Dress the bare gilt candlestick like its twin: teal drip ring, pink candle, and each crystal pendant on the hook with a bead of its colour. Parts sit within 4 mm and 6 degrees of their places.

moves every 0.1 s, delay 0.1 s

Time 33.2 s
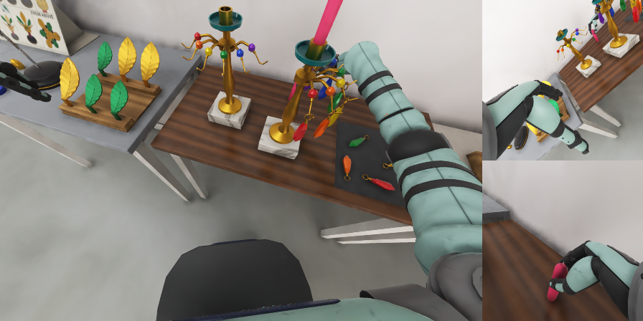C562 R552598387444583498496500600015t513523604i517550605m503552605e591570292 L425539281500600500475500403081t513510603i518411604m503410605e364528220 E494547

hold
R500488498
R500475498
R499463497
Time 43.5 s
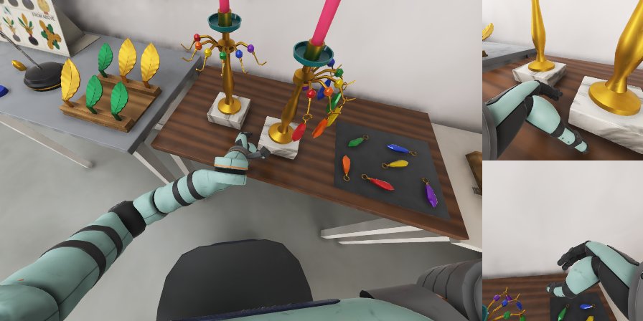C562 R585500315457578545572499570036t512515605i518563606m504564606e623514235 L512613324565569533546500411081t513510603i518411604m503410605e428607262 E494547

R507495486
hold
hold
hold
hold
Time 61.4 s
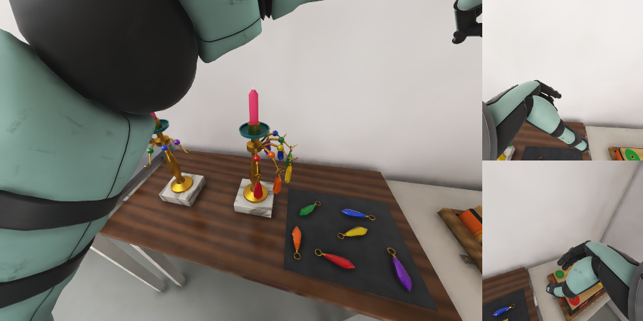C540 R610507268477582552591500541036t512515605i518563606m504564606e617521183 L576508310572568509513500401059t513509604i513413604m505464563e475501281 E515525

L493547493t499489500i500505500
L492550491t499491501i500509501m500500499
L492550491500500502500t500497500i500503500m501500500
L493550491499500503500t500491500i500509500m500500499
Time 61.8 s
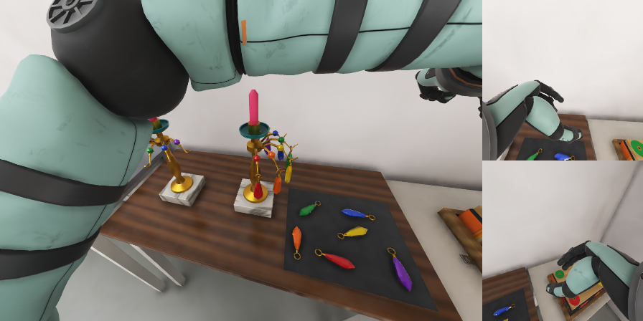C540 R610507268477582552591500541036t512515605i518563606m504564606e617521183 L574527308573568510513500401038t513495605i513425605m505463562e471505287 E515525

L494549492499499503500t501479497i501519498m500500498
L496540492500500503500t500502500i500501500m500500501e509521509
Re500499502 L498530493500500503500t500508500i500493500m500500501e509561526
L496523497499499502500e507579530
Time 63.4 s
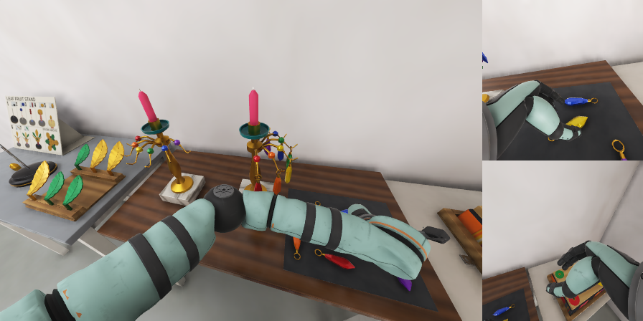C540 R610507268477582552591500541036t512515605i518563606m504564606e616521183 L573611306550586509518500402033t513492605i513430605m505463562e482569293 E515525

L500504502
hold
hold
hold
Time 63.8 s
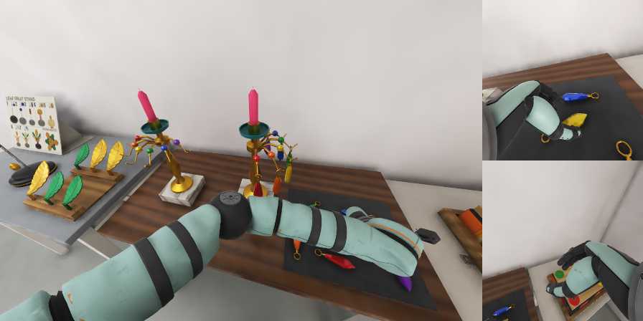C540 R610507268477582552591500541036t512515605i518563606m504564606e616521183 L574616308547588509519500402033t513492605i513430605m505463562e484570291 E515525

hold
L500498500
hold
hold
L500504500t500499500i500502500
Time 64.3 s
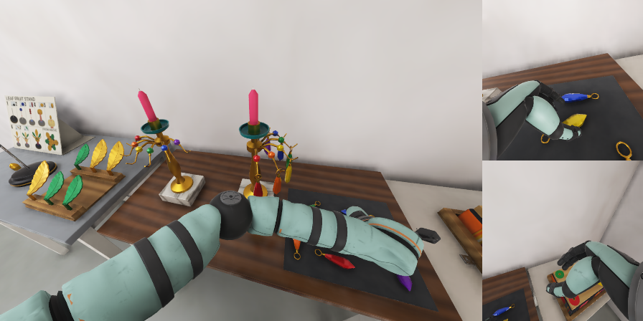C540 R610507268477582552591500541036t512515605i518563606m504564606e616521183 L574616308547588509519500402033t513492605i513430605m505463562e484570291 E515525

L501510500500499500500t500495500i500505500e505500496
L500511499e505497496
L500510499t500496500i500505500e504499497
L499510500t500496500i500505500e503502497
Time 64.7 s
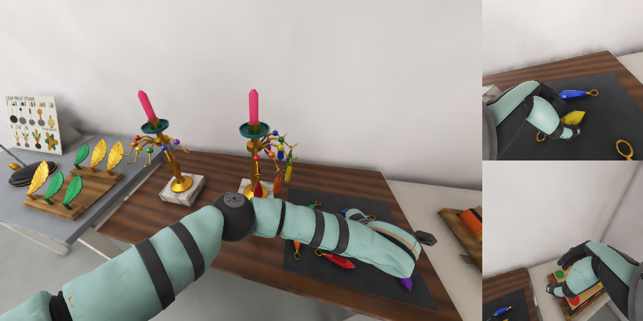C540 R610507268477582552591500541036t512515605i518563606m504564606e616521183 L575620308547588510520500402028t513488605i513434605m505463562e486570290 E515525

L498509500t500496500i500505500
L498504499t500496500i500505500
Lt500496500i500505500
Lt499495500i500505500
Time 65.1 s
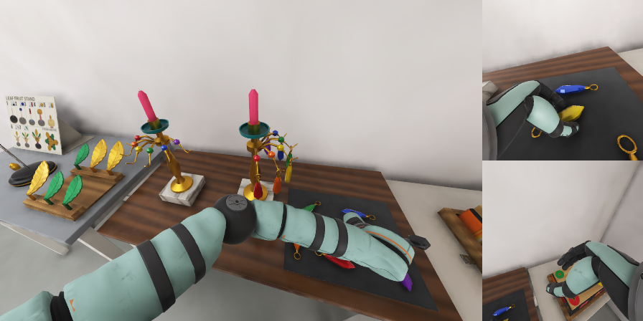C540 R610507268477582552591500541036t512515605i518563606m504564606e616521183 L575624308547588510520500402021t514485605i513439605m505463562e486571290 E515525

Lt499495500i500505500
Lt499494500i500505500
Lt499494500i500505500
L499500500t498493500i500506500
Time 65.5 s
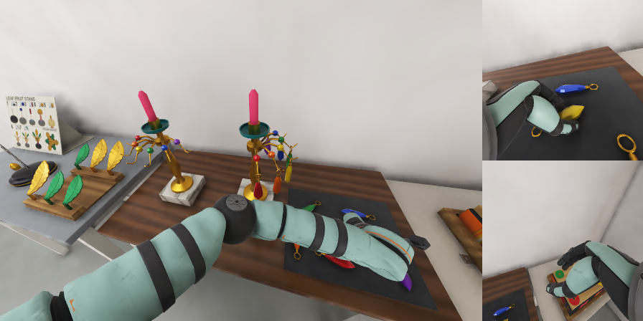C540 R610507268477582552591500541036t512515605i518563606m504564606e617521183 L575624308547588510520500402015t514482605i513445606m505463562e486571290 E515525

Lt499497499i500503499
Lt499492498i501506498
Lt499487496i501511496m500500497
Lt500484495i502514495
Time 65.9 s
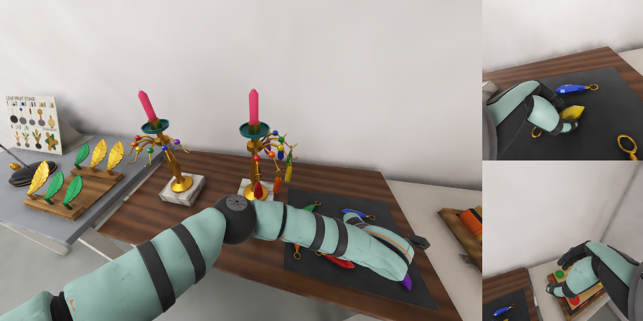C540 R610507268477582552591500541036t512515605i518563606m504564606e617521183 L575624308547588510520500402013t514480605i513447606m505463562e486571290 E515525

hold
Lt500485496m500500497
hold
L499498499m500500497
L498489499500500499500
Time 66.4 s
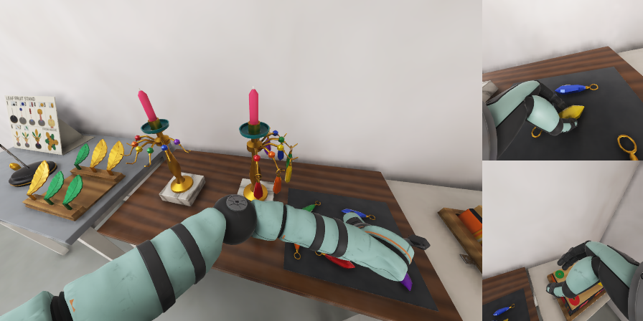C540 R610507268477582552591500541036t512515605i518563606m504564606e617521183 L575624308547588510520500402011t514479604i513448605m505463558e486571290 E515525

L494478497500500498500t500487497i502511497m500500497
L481472491501500492500t500491498i501507498
L467472485503500487500t500492498e460524520
L457475484503500487500t500491498i501509497m500499499e451551510
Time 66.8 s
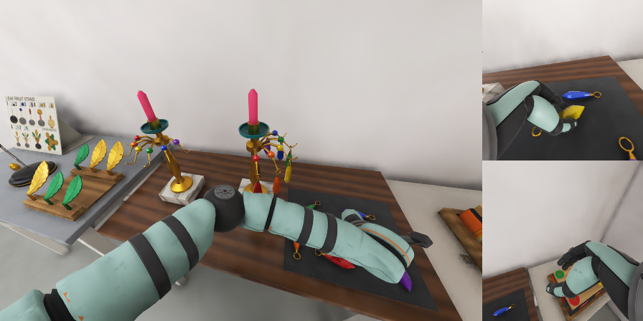C540 R610507268477582552591500541036t512515605i518563606m504564606e616521183 L569615305554583511520500402011t514478604i513447605m505463554e481569294 E515525

L451476487502500489500t500490498i501511497m500499499e451555500
L449479489t500488497i501512496e457549491
L449481491500500500500t501486497i502513496m500500499
L448482494500503503500t501485496i502514495
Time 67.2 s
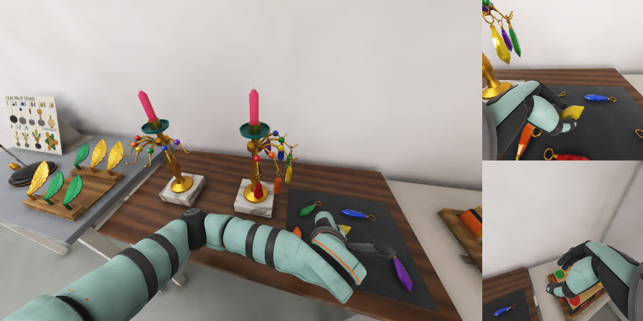C540 R610507268477582552591500541036t512515605i518563606m504564606e617521182 L549605300564576512519499402012t513479605i513447605m505462553e460591295 E515525

L448483495500508505500e457501510
L448484498500516506500e446486516
L448485500500522507500e435477516
L449485500500526509500e431473509
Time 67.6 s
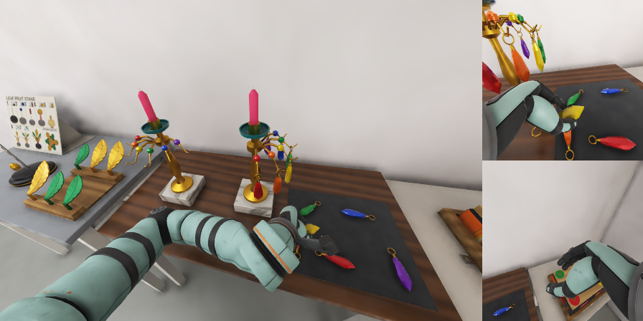C540 R610507268477582552591500541036t512515605i518563606m504564606e616521183 L526598298560580501501500400011t513478605i513447605m505462553e440592299 E515525

L451485500501528510500e430472500
L452485501503528510500
L451486502504528510500
L451486503505528511500
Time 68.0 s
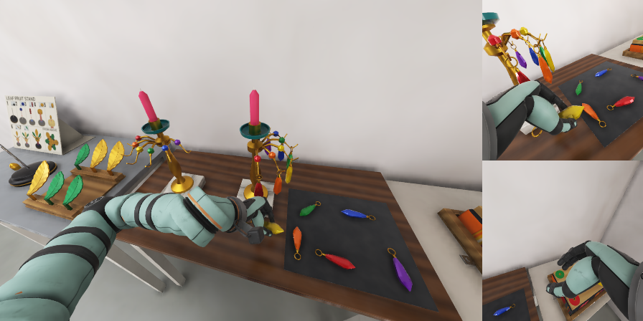C540 R611507268477582552591500541036t512515605i518563606m504564606e617521182 L504593298543588482461501408011t513478605i513447605m505462553e410580299 E515525

L452486504506527511500e450470477
L453486504508527510500e457474474
L453486504510527510500e462475472
L453487505512526510500e467476470
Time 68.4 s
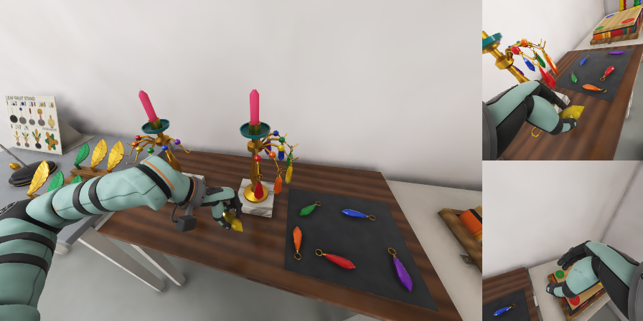C540 R611507268477582552591500541036t512515605i518563606m504564606e617521182 L482587299520596479427501432011t513478605i513447605m505462553e387567289 E515525

L453488505513525509500e471479468
L454489505514525508500e474484467
L455489506515525507500e480492469
L456489507516524505500e483507470
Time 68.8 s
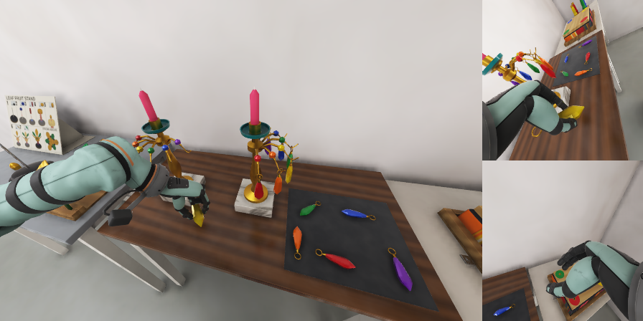C540 R611507268477582552591500541036t512515605i518563606m504564606e617521183 L464583302504600493408501460011t513478605i513447605m505462553e373558274 E515525

L456491506516524504500e487520473
L457492507517524503500e492529477
L458492508518524501500e497532480
L459492508518524500500e500531483
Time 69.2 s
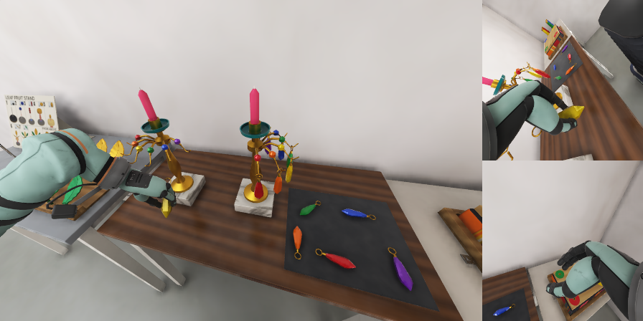C540 R611507268477582552591500541036t512515605i518563606m504564606e617521183 L443579306501598521400501501011t513478605i513447605m505462553e367566261 E515525

L461493508517524498500
L461494510517523496500
L460495513518522495500
L457496517519518493500
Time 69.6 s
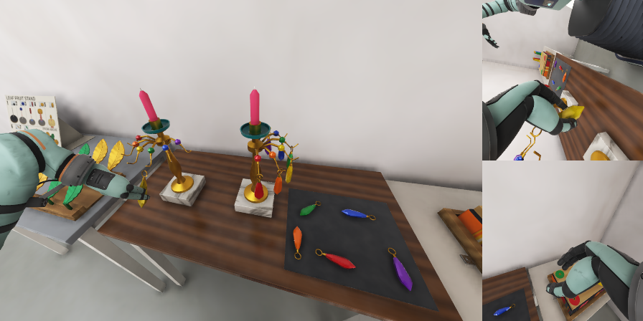C540 R611507268477582552591500541036t512515605i518563606m504564606e617521183 L426576311518588544407501536011t513478605i513447605m505462553e368579254 E515525

L456497521519513491500
L467501524515507493500e511517508
L482504524509502496500
L492503516
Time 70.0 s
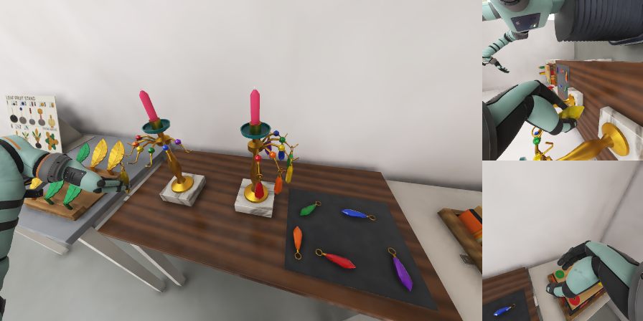C540 R611507268477582552591500541036t512515605i518563606m504564606e617521183 L411576322536572559414501552011t513478605i513447605m505462553e372587254 E515525

hold
Lt502487497i502512497
L500498498501499500500t502492498i501508498
Lt501493498i501507498m500500501
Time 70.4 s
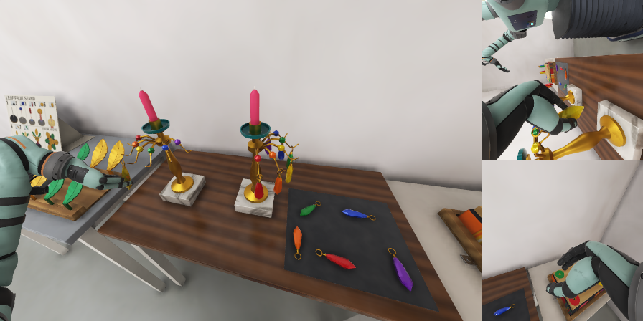C540 R611507268477583552591500541036t512515605i518563606m504564606e617521183 L410577324536571560414500552011t514478605i513447605m505462553e373588256 E515525

Lt500493499
hold
Lm500500501
hold
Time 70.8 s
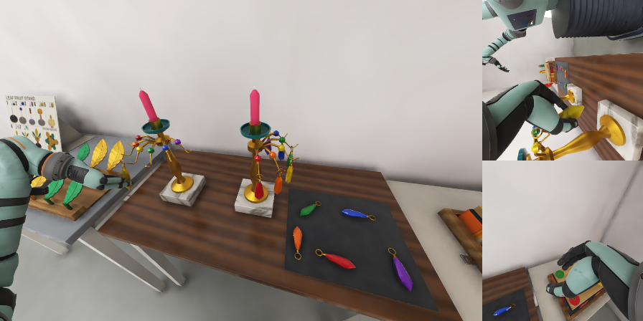C540 R611507268477583552591500541036t512515605i518563606m504564606e617521183 L410577324536571561414500551012t515479605i513447605m505462553e373589256 E515525

L501498499
hold
hold
hold
L501501500504500499500
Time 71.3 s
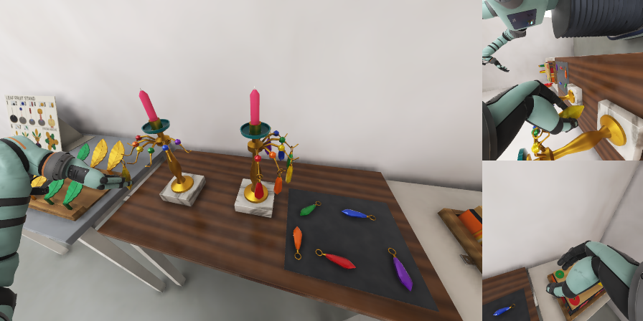C540 R611507268477583552591500541036t512515605i518563606m504564606e617521183 L410577324536571561414500551012t515479605i513447605m506463554e373589256 E515525

L503504502507500497500
L505505504508500496500
L505506506507500497500
L505506507506500497500
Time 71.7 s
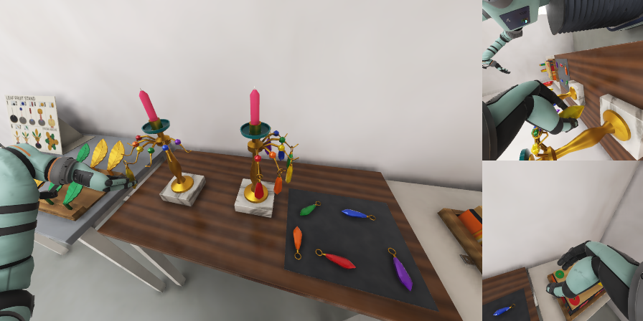C540 R611507268477583552591500541036t512515605i518563606m504564606e617521183 L412579326539563567414499551012t515479605i513447605m506463554e377595256 E515525

L505506507506500496500
L504506506506500496500
L504504506507500496500
L504503506507500496500
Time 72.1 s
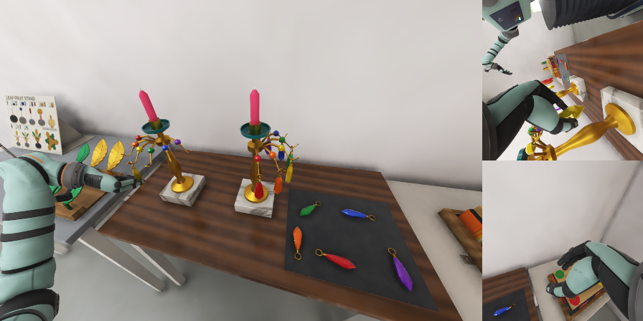C540 R611507268477583552591500541036t512515605i518563606m504564606e617521183 L414582330542554573414499551012t515479605i513447605m506463554e383602258 E515525

L504502505507500496500
L502502503505500498500
L501502500
hold
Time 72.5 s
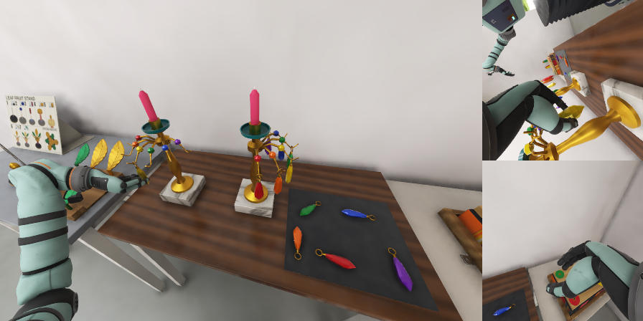C540 R611507268477583552591500541036t512515605i518563606m504564606e617521183 L415583333545546577414498551012t515479605i513447605m506463554e389607259 E515525

hold
hold
Lt499494499i501505499
Lt500498500i500502500
Lt500501500i500499500
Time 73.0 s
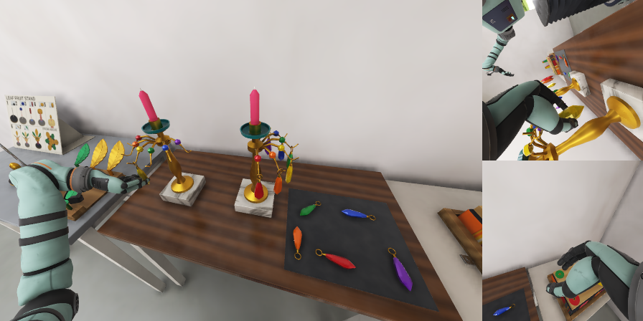C540 R611507268477582552591500541036t512515605i518563606m504564606e617521183 L415584332544546577414498551012t514479605i513447605m506463554e389607259 E515525

Lt500501500i500499500
Lt500502500i500498500
Lt500502500i500498500
Lt500505500i500494500m500500501
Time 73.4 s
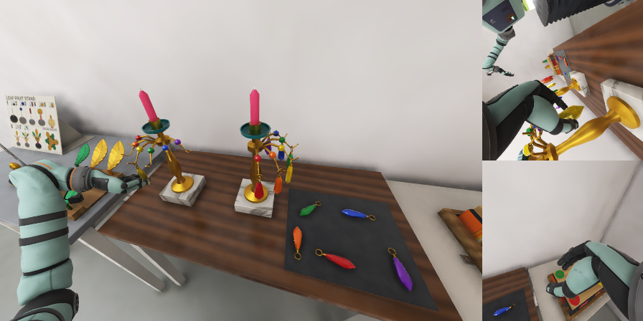C540 R611507268477583552591500541036t512515605i518563606m504564606e617521183 L415584332544546577414498551015t514481605i513444606m506462554e389607259 E515525

Lt499505499i500492499m500501504
Lt499503499m500501506
Li500497500m500501506
hold
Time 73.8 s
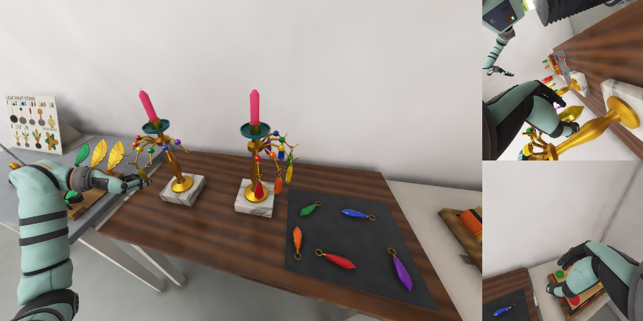C540 R611507268477583552591500541036t512515605i518563606m504564606e617521183 L415584332544546577414498551023t513485604i513437605m506464559e389607259 E515525

Lm500500502
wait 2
L495497490t499505500i500494500e499501495
L493497481499500500500t499507500i500493500m500500501e495502487
L505505476496500501500
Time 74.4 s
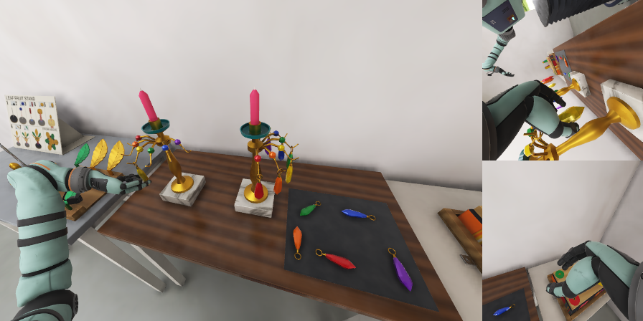C540 R611507268477583552591500541036t512515605i518563606m504564606e617521182 L414583331544546577414498551024t513486604i513435606m505464562e388607258 E515525

L522514475493500504500t500503500
L536518478490499506500
L544520481488499507500e509510494
L548520484486498507500e511509501
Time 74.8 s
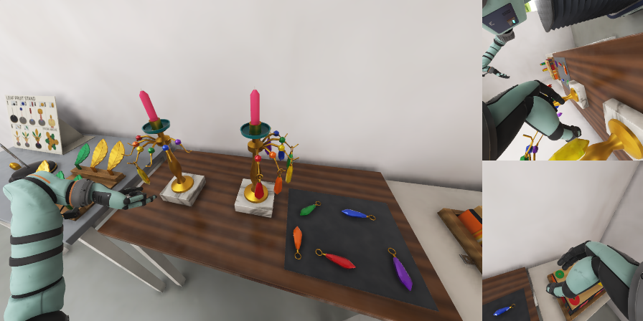C540 R611507268477583552591500541036t512515605i518563606m504564606e617521183 L423589321540556573413498550033t513492604i513430605m505464563e389611250 E515525

L549519486486497507500e510506506
L549517487487497506500e510504510
L550516488487497505500e513504514
L551515489488497505500e517504518
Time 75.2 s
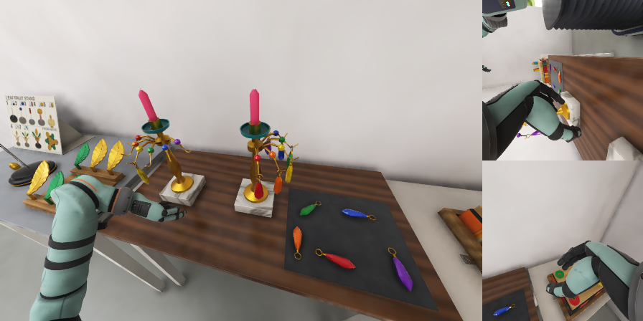C540 R611507268477583552591500541036t512515605i518563606m504564606e617521183 L444599314530573561411499546033t513492604i513430605m505464563e393614252 E515525

L552514490490497505500e522505520
L553513490491497504500e526507521
L553512491492496503500e531507521
L553510492494496502500e535508519
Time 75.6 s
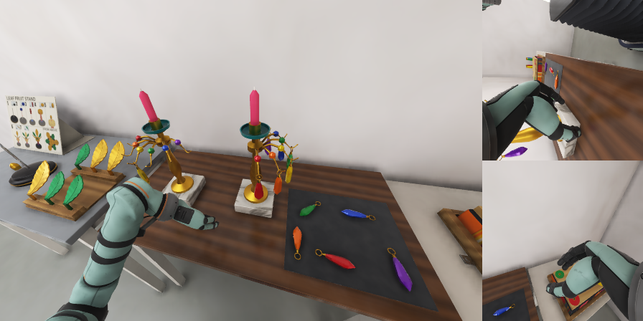C540 R611507268477582552591500541036t512515605i518563606m504564606e617521183 L467606310521584549409499541033t513492604i513430605m505464563e402616260 E515525

L553508493495497501500e540508516
L554507493496497501500e543508513
L554506493498496500500e546507509
L554504494499495500500e547506505
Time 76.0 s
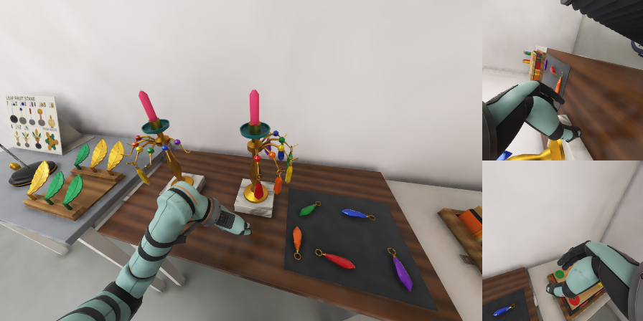C540 R611507268477583552591500541036t512515605i518563606m504564606e617521183 L487611307517589543407499537033t513492604i513430605m505464563e419619268 E515525

L555503495500495499500
L555501496501495499500e538496509
L553500497502495499500e529490517
L543503499502496499500e518488518
